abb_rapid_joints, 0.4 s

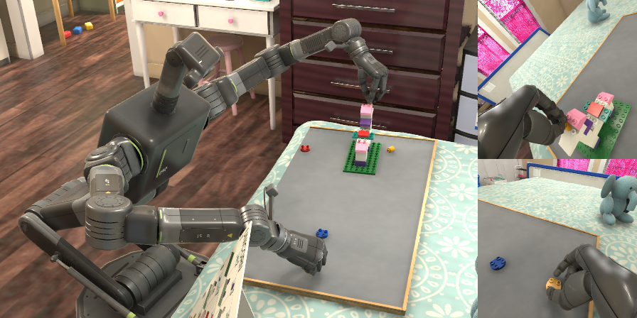R joints 130 49 -111 94 110 -34 29, 656 -137 46, -14 48 -87, 96 29 0, 10, tips 15 28 124, 15 64 125, 6 43 74, -10 41 66, -21 39 60. L joints 142 84 -89 89 102 -76 -7, 557 481 189, 7 -9 -99, -96 25 -10, 0, tips 15 -40 123, 24 -49 125, 6 -51 124, -10 -41 60, -22 -41 54. Torso joints 48. Base. Camera 1181 -1218 1000, -48 73 -49, 85 52 -5
T_ROB_R: MoveAbsJ [130.0,49.0,-111.2,93.6,110.2,-34.4,29.3], vmax, fine, tool0;
T_ROB_R: g_MoveTo 10.5;
T_ROB_R: Set_thumb [15.4,28.4,124.3];
T_ROB_R: Set_index [15.3,64.3,125.1];
T_ROB_R: Set_middle [6.1,43.5,74.3];
T_ROB_R: Set_ring [-9.7,40.5,66.1];
T_ROB_R: Set_little [-21.2,39.0,59.8];
T_ROB_L: MoveAbsJ [142.3,83.6,-89.5,88.6,102.2,-76.5,-6.6], vmax, fine, tool0;
T_ROB_L: g_MoveTo 0.0;
T_ROB_L: Set_thumb [14.9,-40.0,123.2];
T_ROB_L: Set_index [23.5,-48.9,125.3];
T_ROB_L: Set_middle [5.7,-50.6,124.2];
T_ROB_L: Set_ring [-9.8,-41.4,60.5];
T_ROB_L: Set_little [-21.7,-40.5,54.3];
Set_torso [48.4];
Set_base [0.0,0.0,0.0];

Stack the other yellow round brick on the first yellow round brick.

T_ROB_R: MoveAbsJ [130.0,49.2,-111.1,93.6,110.2,-34.5,29.1], vmax, fine, tool0;
T_ROB_R: Set_thumb [15.5,28.1,124.4];
T_ROB_R: Set_index [15.0,64.9,125.2];
T_ROB_R: Set_middle [6.1,43.3,74.7];
T_ROB_R: Set_ring [-9.7,40.6,66.6];
T_ROB_R: Set_little [-21.3,39.0,60.1];
T_ROB_L: MoveAbsJ [142.1,83.7,-89.6,88.8,102.1,-76.6,-6.7], vmax, fine, tool0;
T_ROB_L: Set_thumb [15.9,-41.0,122.8];
T_ROB_L: Set_index [22.8,-48.6,124.4];
T_ROB_L: Set_middle [5.7,-50.1,123.9];
T_ROB_L: Set_ring [-9.8,-41.3,60.6];
T_ROB_L: Set_little [-21.2,-40.5,53.8];
